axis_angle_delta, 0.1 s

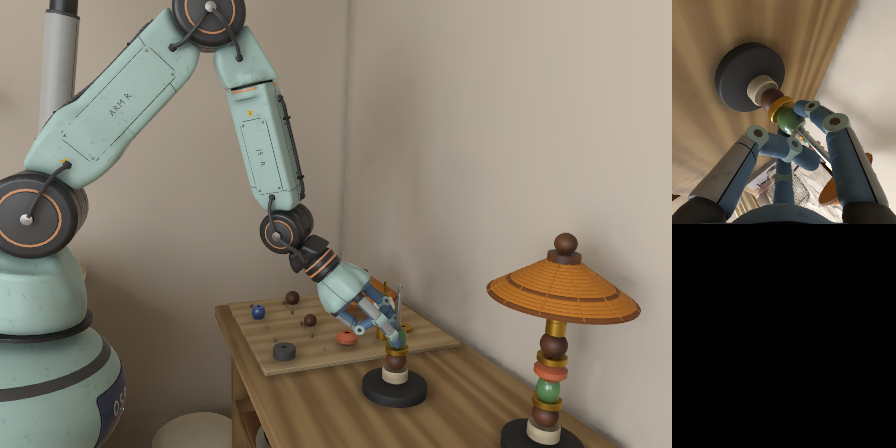R 509 -10 919, 67 -22 -71, 66 -26 70, 35, tips 0 28 102, 21 10 152, -22 12 152. Base. Camera 256 -797 1265, 19 96 -19, 98 -19 3

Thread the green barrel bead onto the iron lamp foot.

position: 0.0 0.0 0.0; gripper: 4.2; thumb: 0.0 0.0 0.0; index: 0.4 0.3 -0.1; middle: -0.4 0.3 -0.1
base: 0.0 0.0 0.0
